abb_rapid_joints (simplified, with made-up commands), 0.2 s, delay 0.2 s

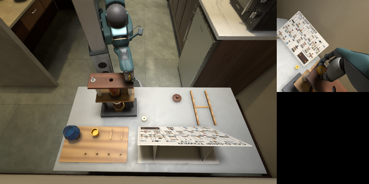R joints 95 6 125 12 0, 37 -476 322, 0 0 -100, -8 -100 0, 4, tips 0 34 123, 26 60 125, 7 45 69. Torso joints 637. Base. Camera -9 -842 787, 12 52 -85, 97 -24 -1
MoveAbsJ [94.5,5.6,125.4,12.0,0.0], v10, fine, tool0;
g_MoveTo 3.7;
Set_thumb [-0.3,33.7,123.3];
Set_index [26.1,60.2,125.5];
Set_middle [6.8,44.7,69.1];
Set_torso [636.7];
Set_base [0.0,0.0,0.0];

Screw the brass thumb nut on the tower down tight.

MoveAbsJ [94.8,5.5,125.4,12.2,0.0], v10, fine, tool0;
g_MoveTo 0.0;
Set_thumb [19.5,47.0,119.1];
Set_index [18.1,47.9,120.1];
Set_middle [6.8,44.6,68.4];
